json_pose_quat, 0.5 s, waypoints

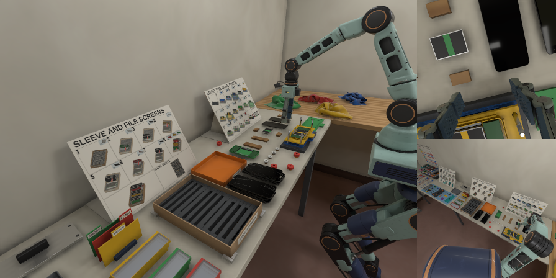R 508 -84 913, 1 0 -100, 1 -100 0, 74. Base. Camera 159 1088 1360, 55 -71 -44, -80 -59 -5
{"arm": {"position": [0.508, -0.084, 0.913], "rotation": [0.002, -1.000, -0.007, -0.004], "gripper": 0.074}, "base": [0.000, 0.000, 0.000]}

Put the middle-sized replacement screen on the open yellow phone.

{"arm": {"position": [0.589, -0.137, 0.892], "rotation": [0.001, -1.000, -0.003, -0.006]}}
